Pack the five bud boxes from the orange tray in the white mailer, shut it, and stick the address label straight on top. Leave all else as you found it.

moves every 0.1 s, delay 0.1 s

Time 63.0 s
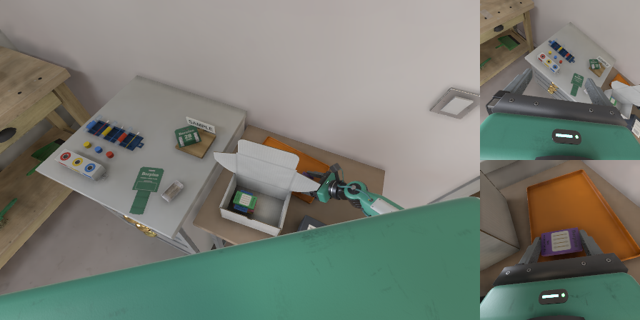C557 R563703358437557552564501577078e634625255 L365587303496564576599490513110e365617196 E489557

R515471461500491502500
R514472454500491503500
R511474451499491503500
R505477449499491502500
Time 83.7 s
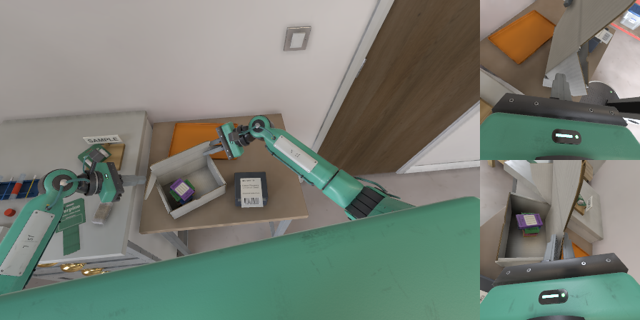C558 R468664366411545491461436567011e582640305 L423663337565564540552501414000e373632222 E489557

R494505504490500496500 L486478500501503498506e493493505
R495505504489500494500 L491480508501505498500
R497504504488499494507 L496482513501506498508
R498503505488499493507 L498483514501506498500
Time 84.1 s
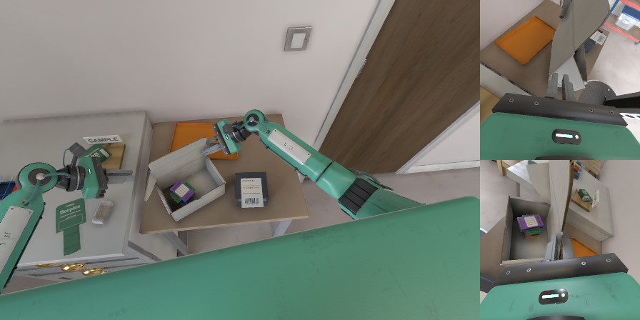C558 R466666368415551483456451575009e577636311 L418655338569562537547501412013e370630227 E489557

R497502505487499492507 L498483514500506498505
R495499506487499492507 L497483514500506498500
R495498508486500492507 L497482514501506498504
R494498510486500492507 L497483514501507498500
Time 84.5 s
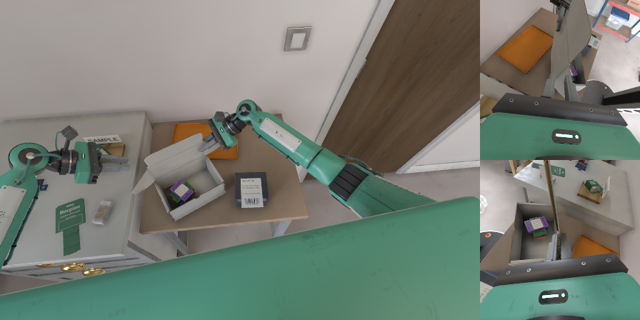C558 R464667370422556471450473582004e569631319 L416648345574560531539500408022e369628237 E489557

R495498510487500493507 L497483514501506498504
R496499507490500494500 L497483515501506498500
R498499504494500496507 L497482514501506497505
R500499501 L497482514501506498500
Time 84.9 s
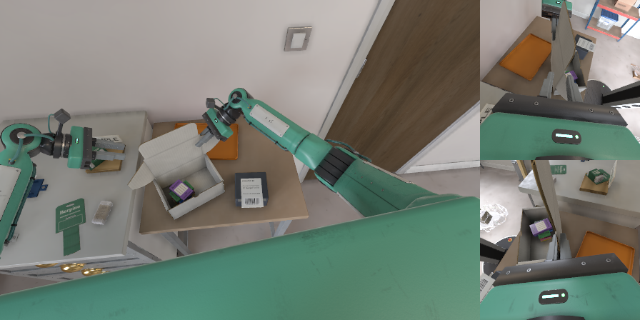C558 R462666374429558461448493585003e562625325 L414641351579557525530500405031e369626247 E489557

L498482513501506498504
L498482514501506498500
L498484513500505498500
L498487510500504499500
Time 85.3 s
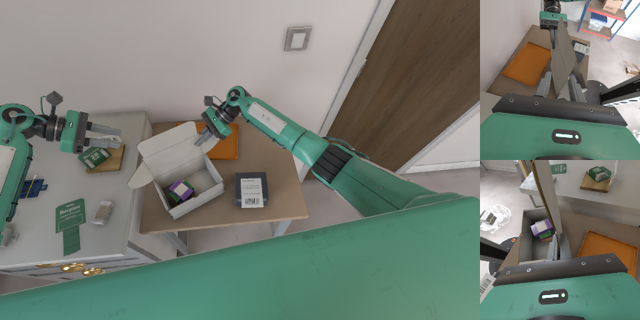C558 R462666374429558461448494585003e561625325 L413634357582554518521500402035e370623257 E489557

L499491505500503499500
hold
hold
hold
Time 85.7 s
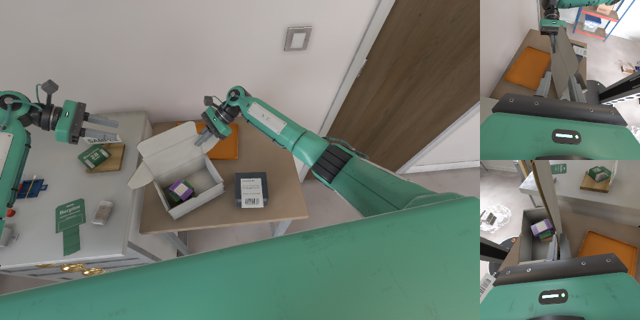C558 R462666374429558461448494585003e562625325 L412631359584553515518500402035e370622260 E489557

hold
hold
R502499499
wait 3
R504500498500502500504
R506500496499505500500
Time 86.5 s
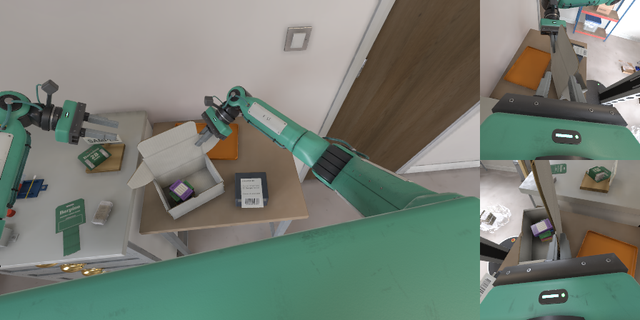C558 R462666374428558462449494586003e563626325 L412631359584553515518500402035e370622260 E489557

R510500494499509500500
R512500492500512500500
R513500491500513500500e523515481
R512500490499513500500
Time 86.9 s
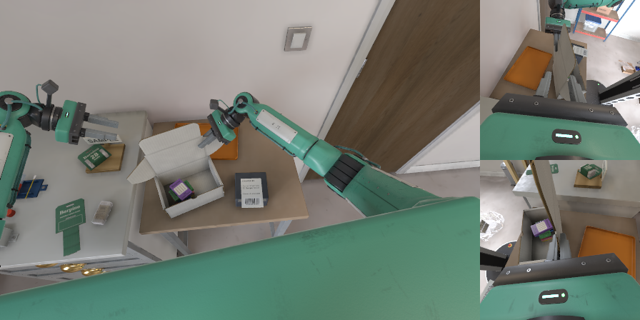C558 R466666371423558474463493593003e572631318 L412631359584553515518500402035e370622260 E489557

R511500490499513500500
R510500490499512500500 L501499500
R508500492499510500500
R507499494499507500500
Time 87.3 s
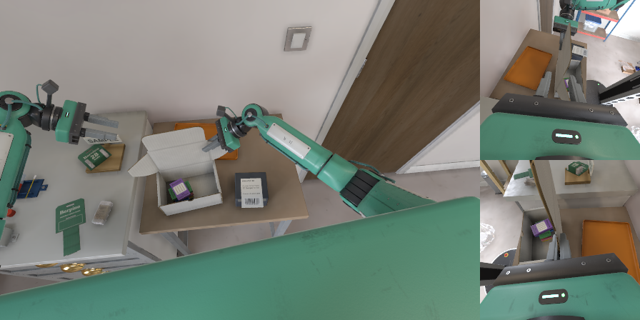C558 R470666368420558487480494598003e581635311 L412631360584553515518500402035e370622260 E489557

R504499496
R502499498500501501500
hold
hold
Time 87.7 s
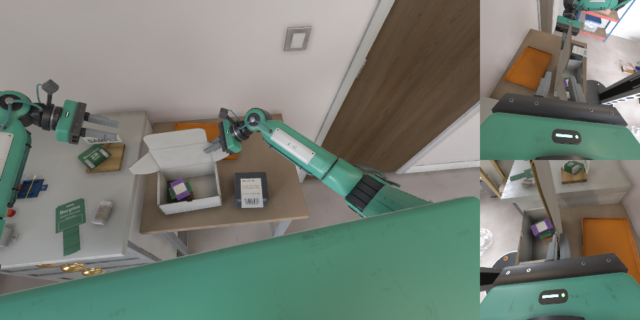C558 R471666367420558490483494598003e583636310 L412631360584553515518500402035e370622260 E489557

hold
hold
R500499499500500500519
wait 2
R501499499500500501500
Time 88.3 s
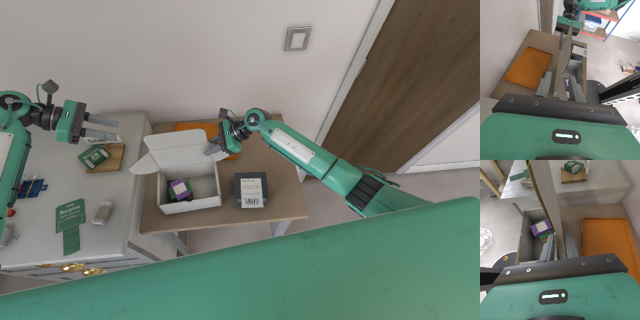C558 R470666367420559489483494598022e583636310 L412631360584553515518500402035e370622260 E489557

R506496499500500501507
R514491500
R524483502500500500508
R533476504
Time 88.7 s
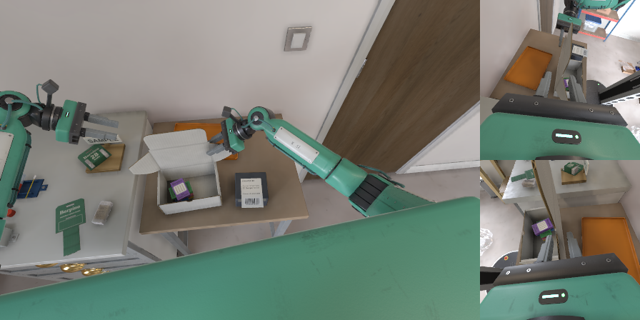C558 R476663368419558490483494598037e588634309 L412631360584553515518500402035e370622260 E489557

R537474506500500501509
R536475509
R531481517499499503511
R521489530499499507500
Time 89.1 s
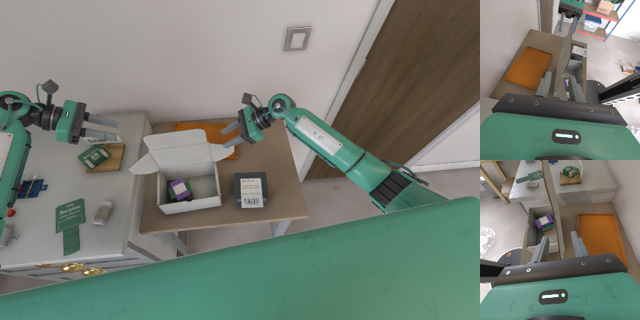C558 R490653373418557489483494598057e597630310 L412631360584553515518500402035e370622260 E489557

R513499536499499508500 L502501499501500500500
R506507534499499508500 L506504498502500500500
R501515523499500506500 L512507496503500501500
R495523509 L517509494503501501500e509511496
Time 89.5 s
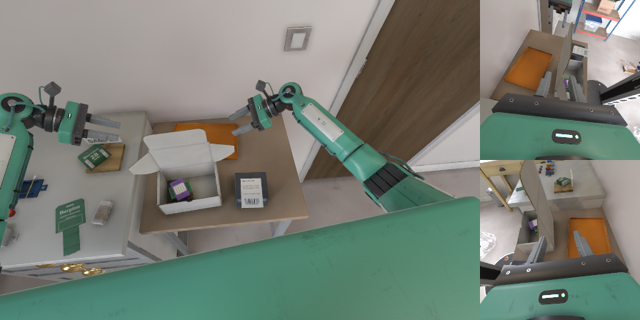C558 R493655386413547487482494598057e591629314 L414633359583553516518502402035e371623258 E489557

R493525500 L518509493503501501500
R494521497 L515507494503500500500
R496513498 L510504496502500500500
R499506499
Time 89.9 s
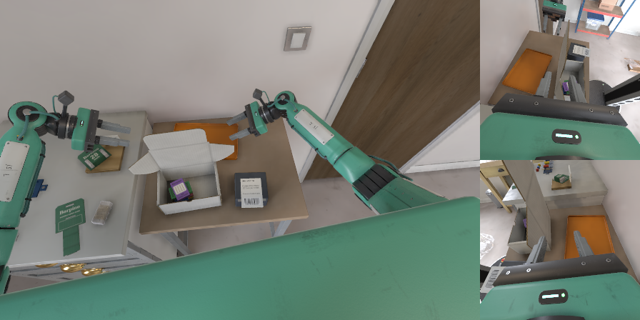C558 R491664387412546487483494598057e586631314 L420636357583553518517506402035e373627256 E488557

hold
hold
L501499499
R499500495 L505503499
R497501490 L513509500501500500500
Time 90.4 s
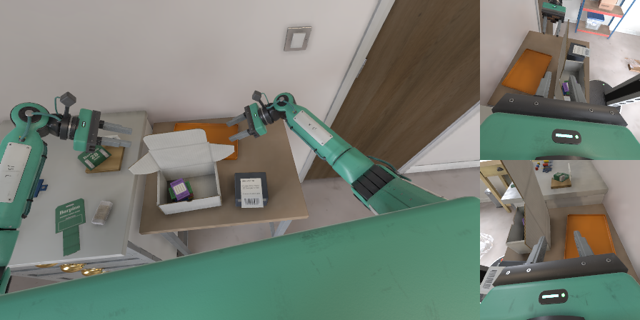C558 R491665386412547488483494598057e587632313 L420636357583553518517506402035e374627256 E489557

R497502490501500500500e497505494 L522515501501500500495
L527517503
L528517504500500500490
L527517504
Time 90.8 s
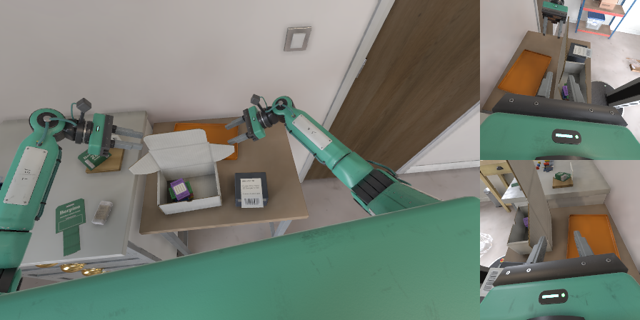C558 R489666384412547488483493598057e586633311 L430643359583553518517507402021e379631257 E489557

L523514504501500501494
L518510503
L512505501500500500500
L505502499
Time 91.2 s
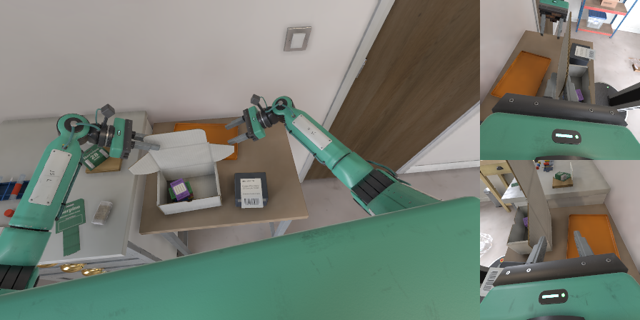C558 R489666384412547488483493598057e586633311 L438649360583553518517508402014e383634259 E489557

hold
L500499499500500500486
L500499499
R501499497
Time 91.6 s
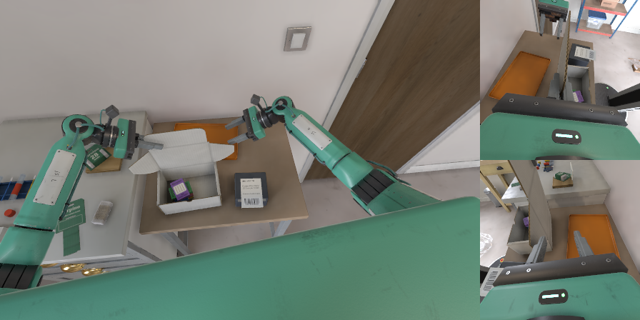C558 R489666384412547488483493598057e586633311 L439649360583553518517507402002e383634259 E489557

R501499487
R500500476
R496501468
R489501465
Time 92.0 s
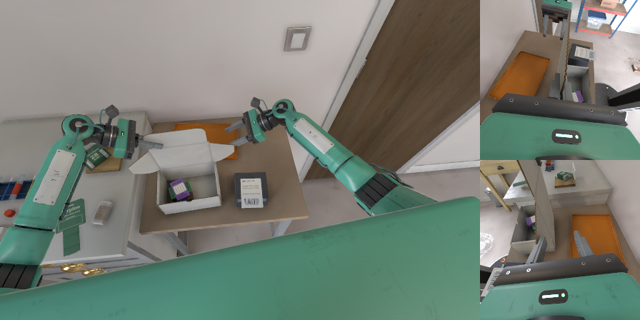C558 R489666377413547488483493598056e591635306 L439649360583553518516507402002e383634259 E489557

R479501468
R471501475
R465499485500499500500
R463499492500498500483
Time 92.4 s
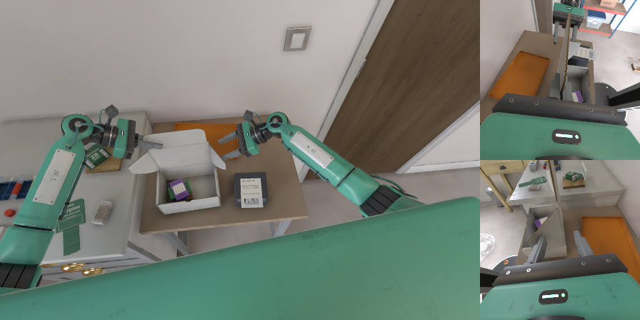C558 R480667366413547488482493598057e588638303 L438649361583553518516507402002e382633259 E489557

R468498500500496500500
R476498502500495500500
R487498502500496500500
hold
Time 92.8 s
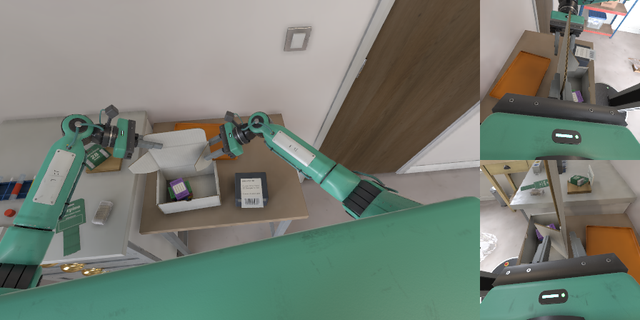C558 R468667366414547482476493597040e579638308 L439649361583553518517507402002e383634259 E489557

hold
R502498499500501501460
hold
R500499500500500500500 L501499499500500500500
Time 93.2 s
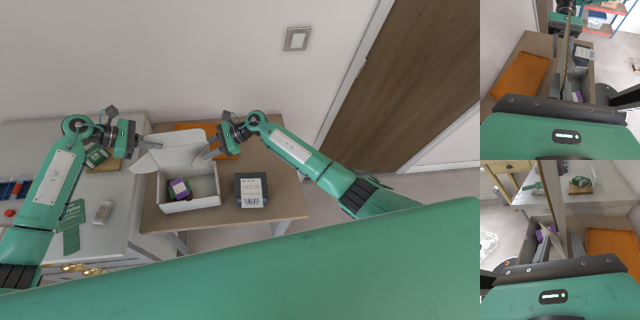C558 R468667365414547482476493597023e579638308 L439649361583553518517507402002e383634259 E489557

hold
L500499500500499500524
hold
hold
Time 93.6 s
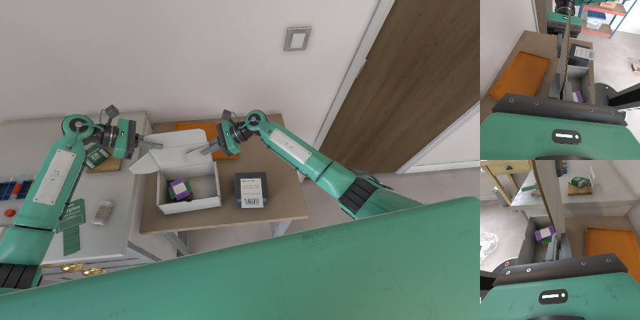C558 R468667366414547482476494597005e579638308 L439649360583553518517507402023e383634259 E489557

hold
hold
hold
L493494497
L485489496501500500494
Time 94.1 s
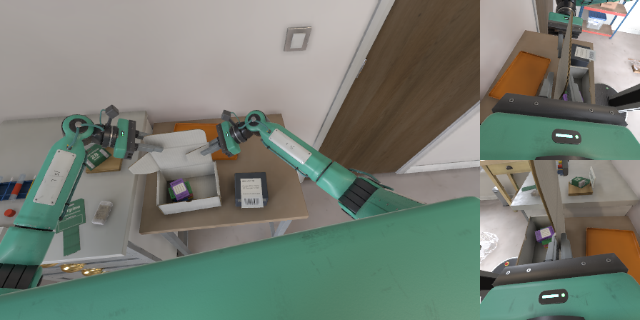C558 R467667366414547482476493597005e579638308 L438649360583553518517507402026e382633258 E489557

R501500499 L476485494500499500500
L471486494499498500489e489494495
L469496496498493500500
L472510499497489500492
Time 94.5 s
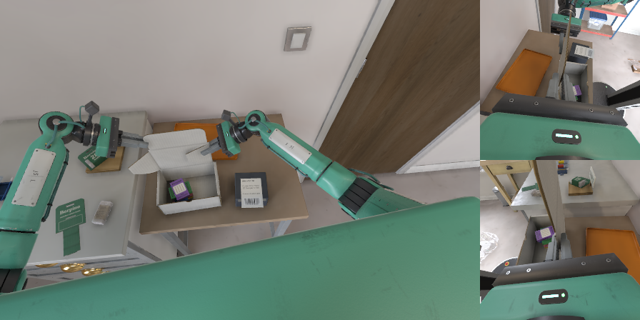C558 R468666366414547482476494597005e579638308 L426644359582553521522506403008e377631255 E489557

L473519501497486500500
L475524502496485500500
L480530499497489500500
L486533495499494500500
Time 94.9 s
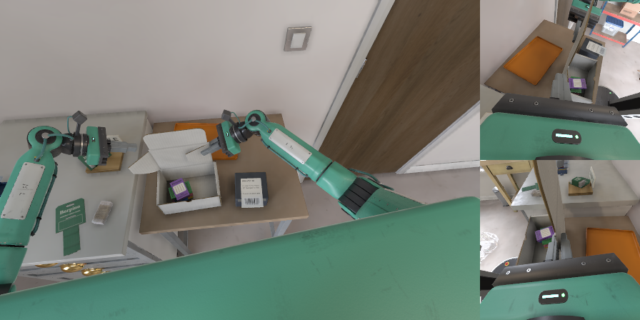C558 R468666366414547482476493597005e579638308 L416655359577554534540501408000e376632248 E489557

L494532488500497500500
L501526481
R502500499501500500500 L512517475e505508478
R502500498502500500500 L522507472e505508476
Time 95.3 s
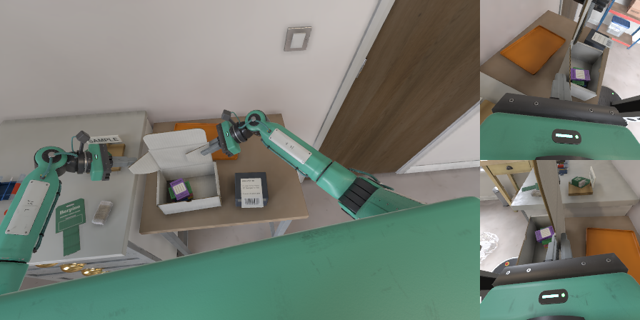C558 R468666366414547482476493597005e579638308 L415666352576554536542500409000e378635239 E489557

R502500496504500500500 L531504474e506508478
R502500495506501501500 L534503479e508507484
R501500495506501501500 L532503486e509507491
R501500496505501501500 L524503493
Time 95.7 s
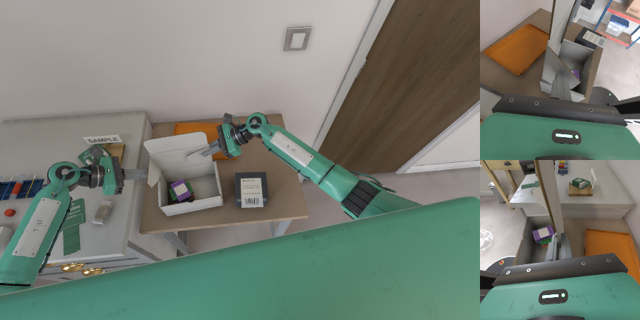C558 R468667364413547484475486596005e581639306 L428668344576554536542501409000e380638231 E489557

L514502496
R500500499
hold
hold
hold
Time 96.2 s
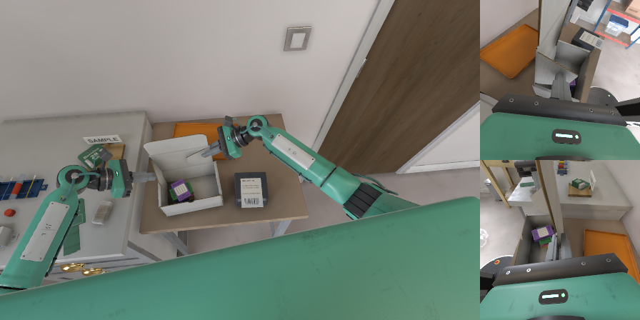C558 R468667364413547486476483596005e582639305 L431668343576554536542500409000e381639230 E489557

R500501496505501500500 L502502497
R501502492509501501500 L502505494
R502504488514500502500e507508483 L503509490
R502505486517500502500 L503512487500500501500
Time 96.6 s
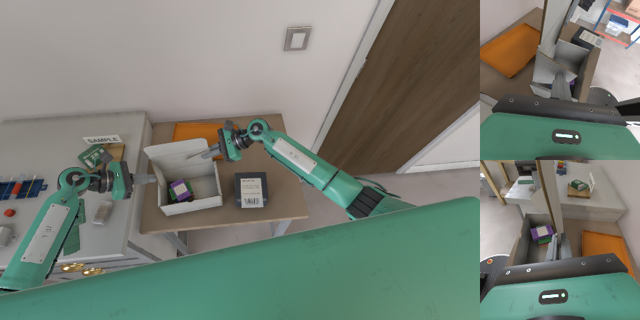C558 R469667361412546492477472593005e584641301 L431671341576554536542501409000e382639228 E489557

R502507485519500503500 L503514487
R502508485519500503500 L502514489
R502509486519500503500 L500513490
R502509487517500502500 L495509491
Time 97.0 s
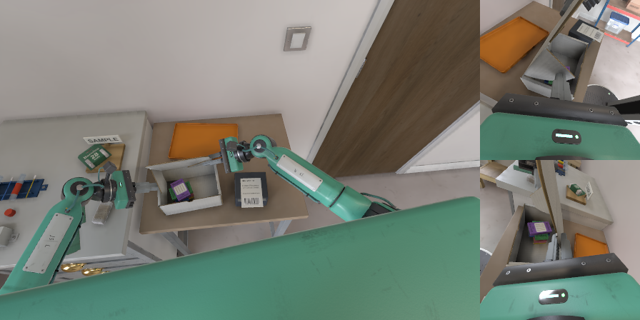C558 R469670356410542505479446581005e589644292 L432677336576555536542501409000e382640224 E489557

R502509489515500502500 L487498492499502502500
R501508491513500502500 L481484495498504504500
R501508492511500501500 L484471503497507508500
R501507493509500501500 L492466507496510511500e480484529
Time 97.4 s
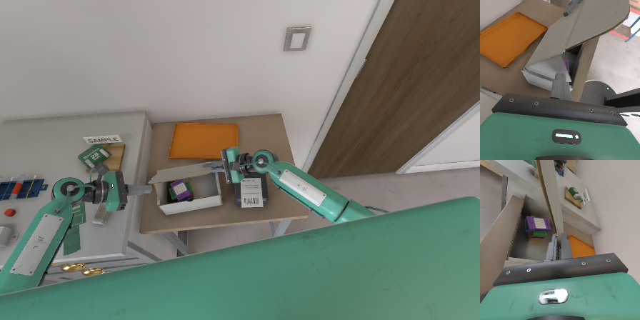C557 R470673353408537513481430569005e591647285 L426672335574560530537501407000e376635226 E488557

R501506494508500501500 L502464507496510511500e485486531
R501505496506500500500 L511466503496508509500e490489526
R501503497503500500500 L522469496498505506500e495495517
L531474491
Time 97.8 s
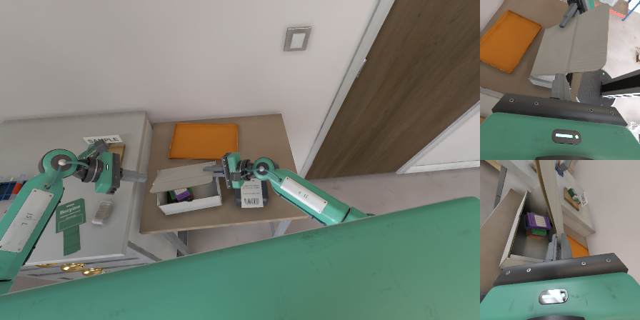C558 R470675351408534517483423562005e591647282 L429658336568571518526500403000e371631236 E489557

L539481491
L543486494
L545490496
L545493497e520514513
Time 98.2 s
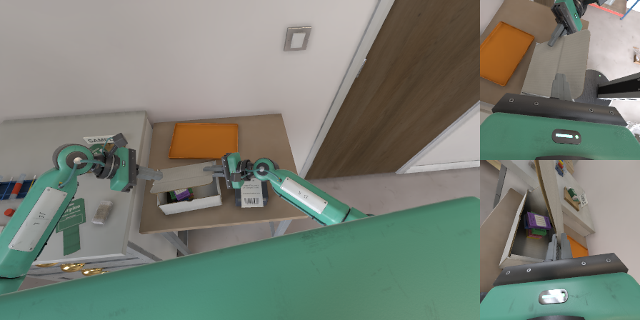C557 R470675351408534517483423562005e591647282 L447651334568571518525500403000e375633240 E489557

L546496496e523515513
L545498496e523514512
L536501497
L525503497
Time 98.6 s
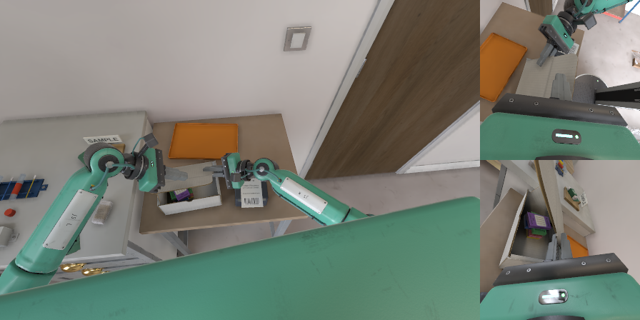C558 R470675351408534517483423562005e591647282 L464651332568571518525500403000e384639245 E489557

L513502497
hold
hold
hold
hold
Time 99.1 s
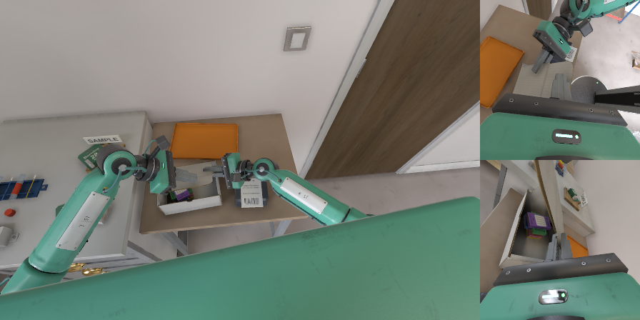C558 R470675351408534517482423562005e591647282 L468652332568571518525500403000e386640245 E489557

hold
L500500500
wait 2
L500499499
hold
L500500498
L500506493502499500500
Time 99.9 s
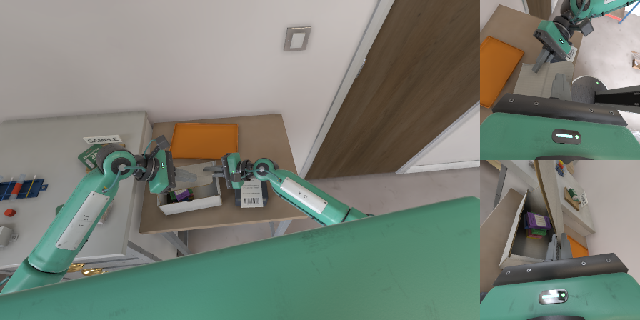C558 R470675351408535517482423562005e591647282 L467652332568571518525500403000e386640245 E489557

L500513488504499499500
L501520486507499499500
L502524488510499499500
L501528492511499500500
